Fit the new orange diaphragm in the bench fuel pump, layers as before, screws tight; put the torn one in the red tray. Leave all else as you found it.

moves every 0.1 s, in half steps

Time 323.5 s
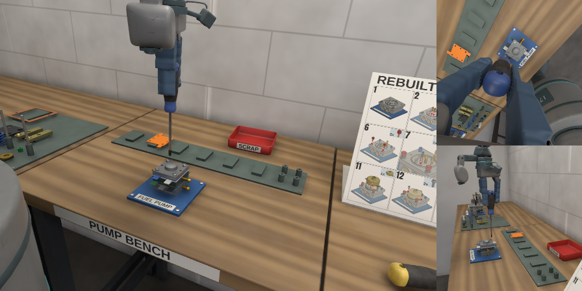C525 R478539390500600500480500402031e432411334

R486498503500626502500
R489496506499626503500
R492496507498626501500
R495498510499626501500
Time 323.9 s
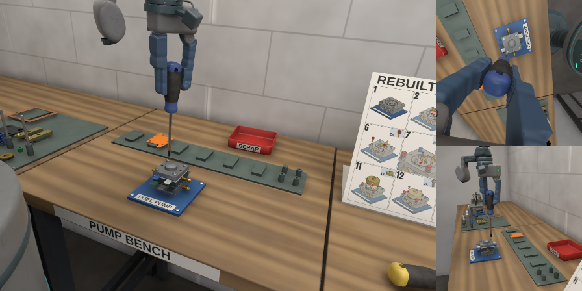C525 R476539391500600500411500454031e432411335

R496498509500626500500
R498496510500626500500
R501496508500626500500
R502498506500626502500
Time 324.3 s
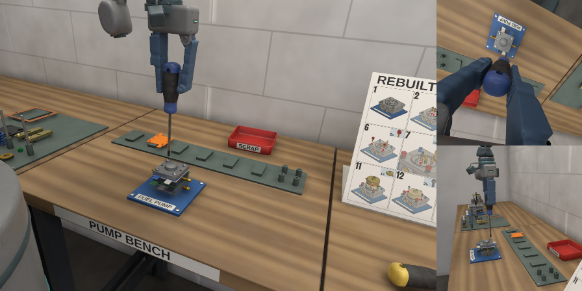C525 R476539393500600500405500531031e432411336

R506498505501626502500
R506498503500626500500
R507496502500628500500
R508496498500628500500
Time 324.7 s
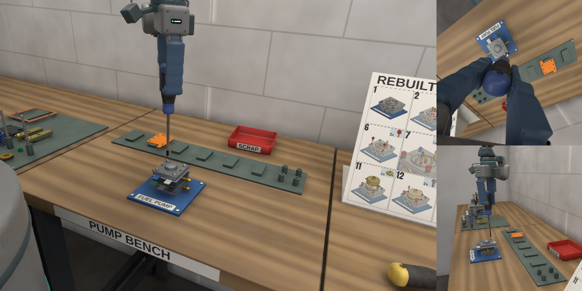C525 R478539395500600501476499597031e433412337

R508496495500626500500
R507498493498626500500
R505498492498626500500
R505498490498626501500
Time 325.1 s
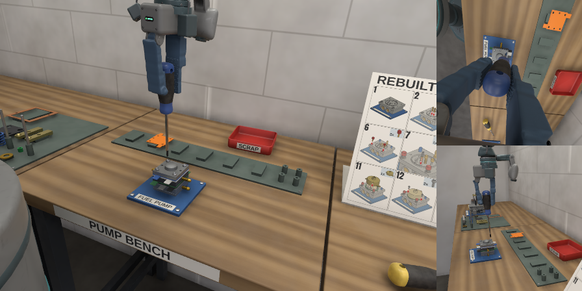C525 R480539393500600500561500579031e434412337

R503496489500618500500
R502496493500576500500
R498498496500530500500
hold
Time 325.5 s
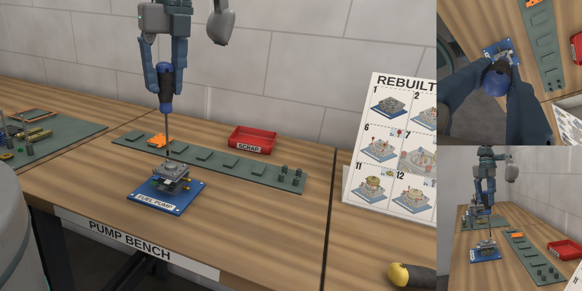C525 R481539392500600500589500545031e434412336

R498498499500500500500
hold
R499498497500502500500
hold
hold
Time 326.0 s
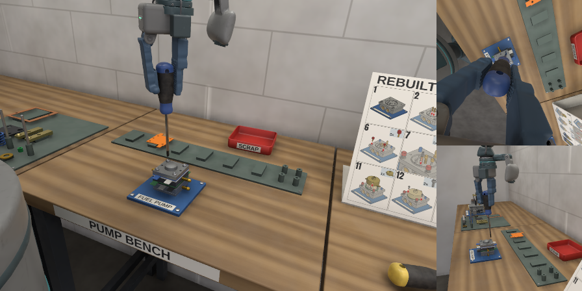C525 R481540392500600500590500544031e434412336

R496496498
R494498499
R495504497
R496508498500492500500
R496506503500450500500
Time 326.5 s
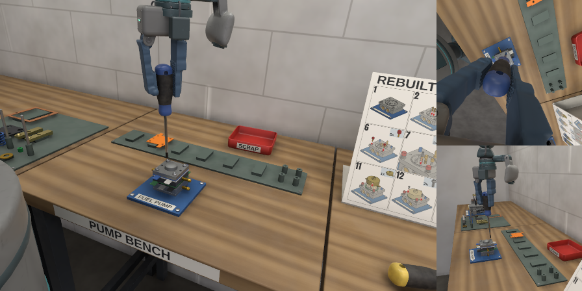C525 R480541392500600500589500546031e435412337

R494500508500404500500
R491498506501380498500
R489498503501376499500
R489498497502376499500
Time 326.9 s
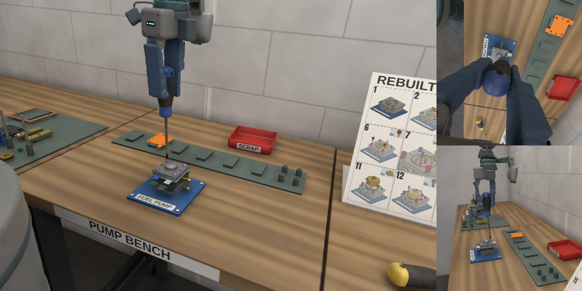C525 R479541394500600500543500590031e434412338

R490498497500374500500
R491496495500374502500
R491496495500374502500
R493498491502374501500
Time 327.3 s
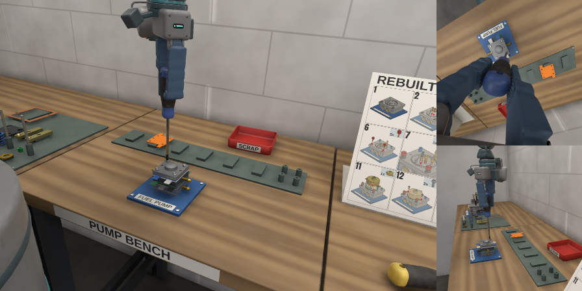C525 R478541393499600500447500585031e434412337

R492498490501374498500
R494498489501376499500
R496498490500374500500
R500498489500374500500
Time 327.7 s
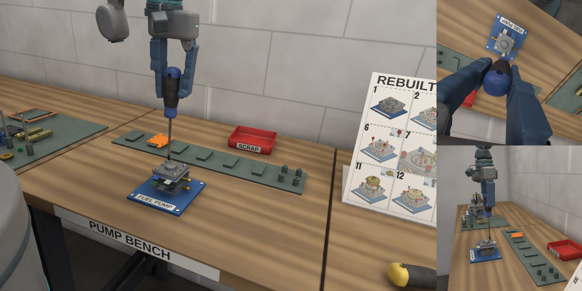C525 R477541391499600500401499512031e433411336

R501498490500374498500
R503498490500374498500
R503496491501374498500
R506496494501374498500
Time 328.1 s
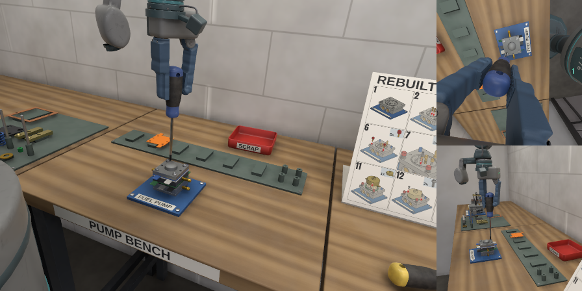C525 R478541390500600500428499430031e433411335

R507496496501374499500
R508498497502374499500
R506498500502374499500
R506498501502374498500
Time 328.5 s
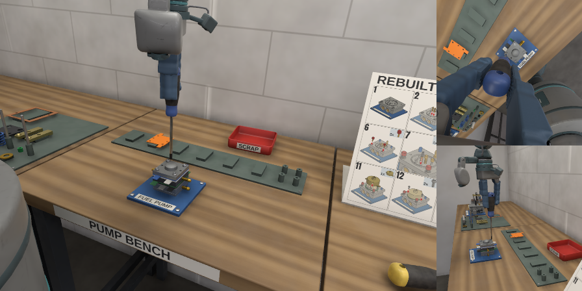C525 R479541389500600500510500400031e434412335

R506496501500382498500
R502496501501424498500
R500496500500470500500
hold
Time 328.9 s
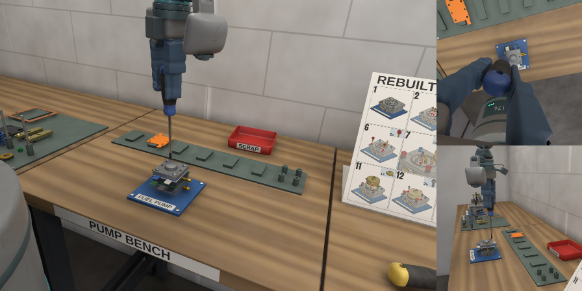C525 R480541390500600500561500421031e434412336

hold
R497492498
R497486498500506500500
R492486497500548500500
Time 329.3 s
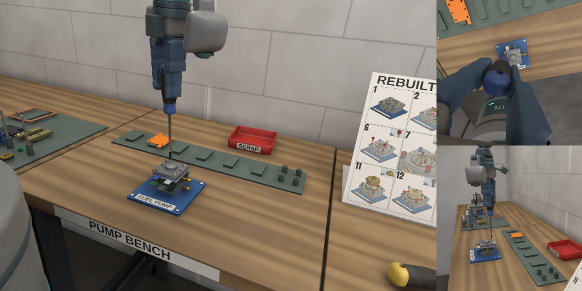C525 R480540390500600500560500420031e434411335

R487492497500594500500
R484496500500622500500
R485498501499626502500
R486498502500626502500
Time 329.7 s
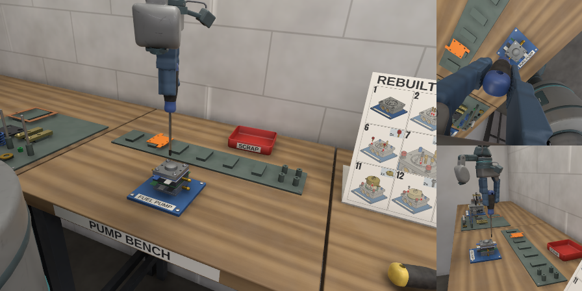C525 R478539390500600500489500401031e432411334

R487498505498624502500
R488496508498624501500
R491496508498626501500
R494498508500628500500
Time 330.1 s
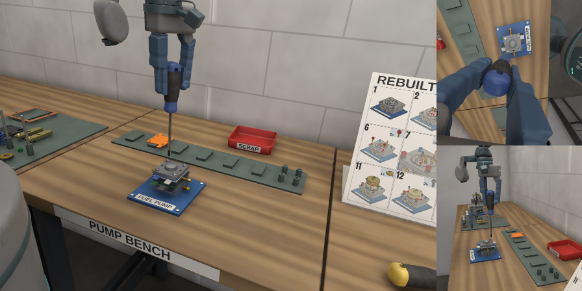C525 R476539392500600499416499446031e432411335

R497498508502626501500
R499498508500626500500
R501496508500626502500
R503496508500626500500
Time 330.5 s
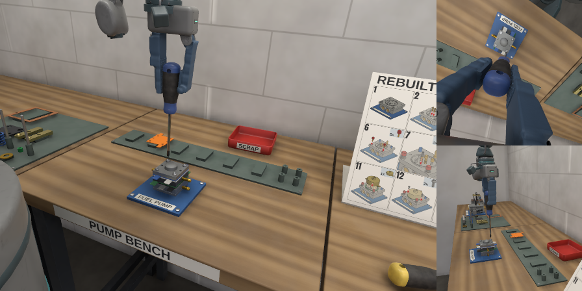C525 R476539393500600500402500522031e432411336

R506496506500626500500
R507498503500626500500
R508498500500626500500
R509498497500626500500
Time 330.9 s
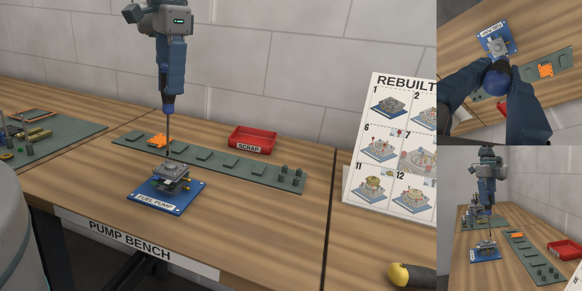C525 R478539395500600500466500594031e433412337

R508496495500628500500
R507496493498628500500
R507496491498626500500
R505498490498626501500
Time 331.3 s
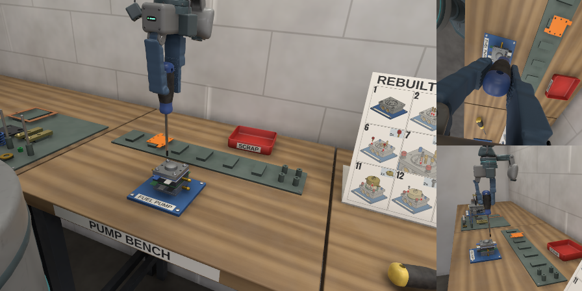C525 R480539394500600500553500585031e434412337

R503498489500618500500
R500498492500576500500
R499498494500530500500
hold
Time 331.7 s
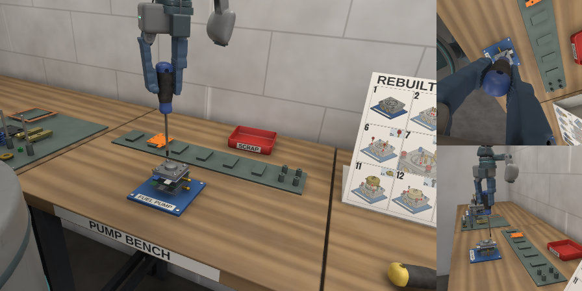C525 R481539392500600500590500544031e434412336

hold
R498496499500500500500
hold
R496498498500502500500
hold
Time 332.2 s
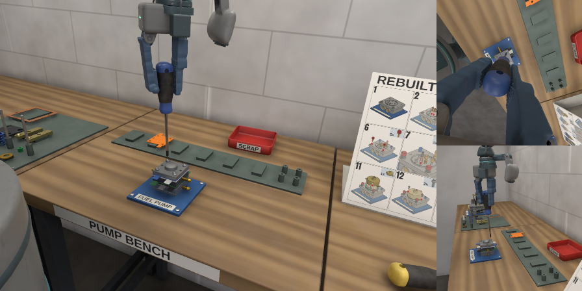C525 R481539392500600500590500543031e434412336

hold
R496504498
R496508498500492500500
R495508502500450500500
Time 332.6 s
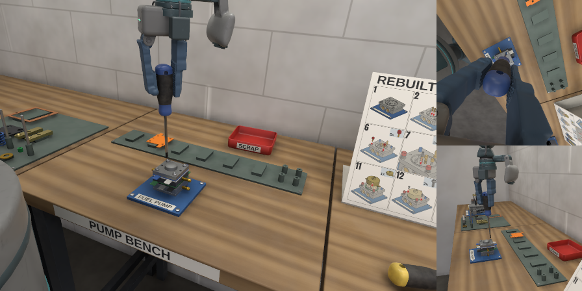C525 R480540392500600500590500543031e435412337

R495500506501404498500
R491498506501378498500
R490498504501376499500
R488498500502376499500
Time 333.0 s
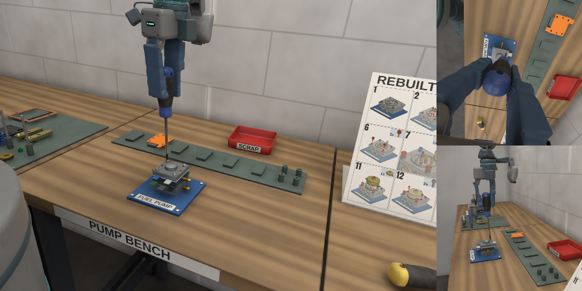C525 R479541394500600500535500594031e434412338

R490496495500374500500
R489496493500374502500
R490496495500374502500
R492498493500374500500
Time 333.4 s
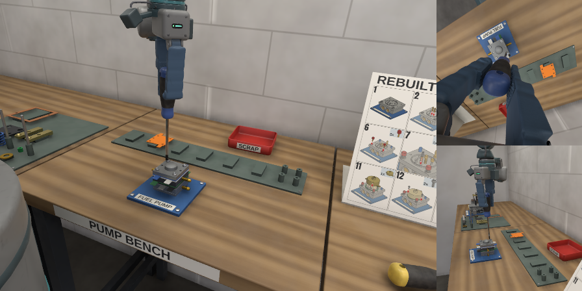C525 R478541393500600500449500586031e434412337

R494498491501374498500
R497498489501374499500
R500498488501374497500
R498498490499374498500
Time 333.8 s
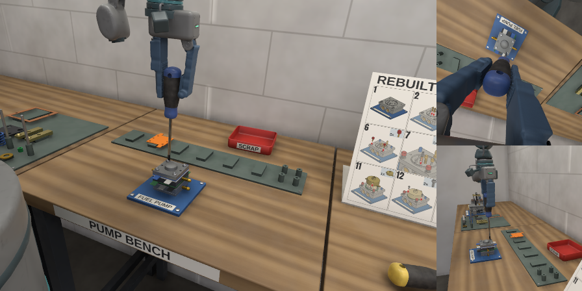C525 R477541391500600500401500513031e433411336

R499498490500374498500
R503498490500374500500
R505496491500374500500
R507496492501374498500
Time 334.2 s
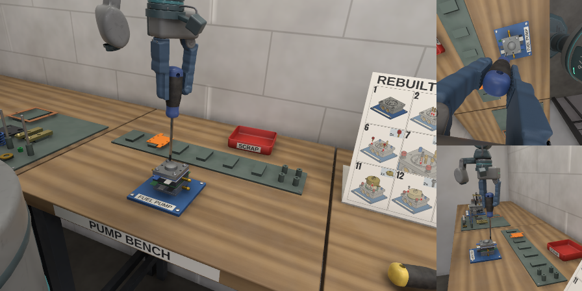C525 R477541390499600500420499440031e433411335

R506496494501374499500
R505498497501374497500
R506498500501374497500
R508498501500374498500
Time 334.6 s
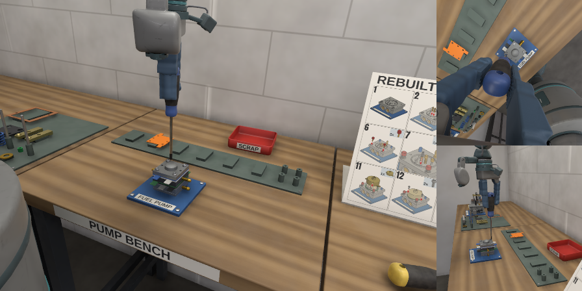C525 R479541389500600500509500400031e434411335

R506496503500382500500
R504496501500424500500
R500496500503470499500
hold
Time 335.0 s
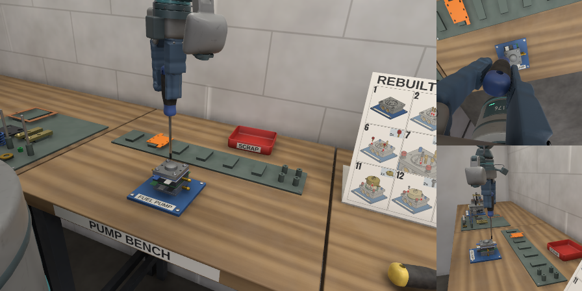C525 R481541390500600500561500420031e434412336

R497498498500500500500
hold
R498498499500498500500
hold
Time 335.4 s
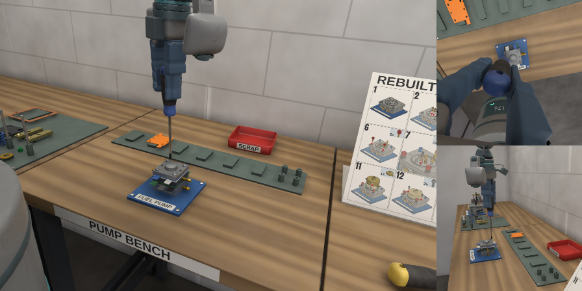C525 R481541390500600500561500421031e434412336

hold
R497490498
R496486499500508500500
R492488497500546500500
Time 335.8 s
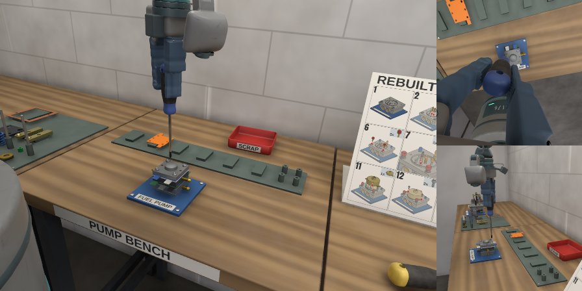C525 R480540390500600500560500420031e434411335

R488494496499590502500
R484496495499614502500
R484496496499618502500
R486498498500618500500
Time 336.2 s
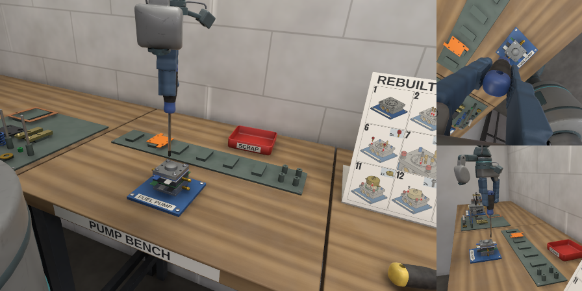C525 R478539389500600500492500400031e432411334

R488498501498618500500
R489498505498616501500
R490496507500618500500
R492496506501618502500
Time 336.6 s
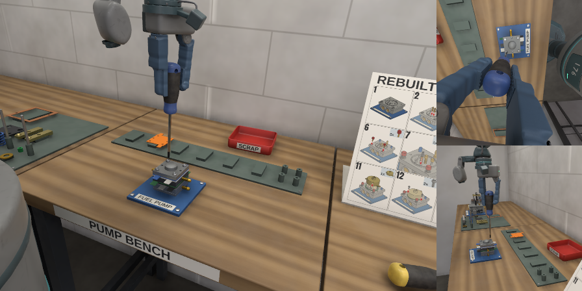C525 R476539390500600499421500439031e432411334

R495496503502618501500
R498498504499618502500
R500498506500618500500
R504498508500618500500
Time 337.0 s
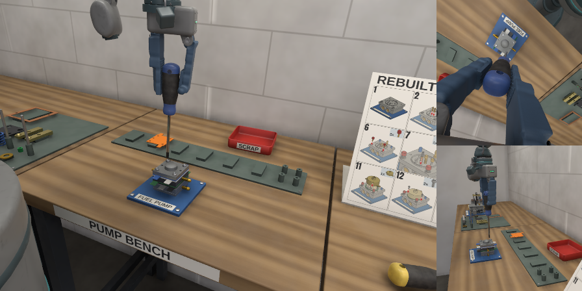C525 R476539391500600500400500508031e432411335

R505496505500618500500
R506496504500620500500
R507498503500612500500
R504498501500572500500
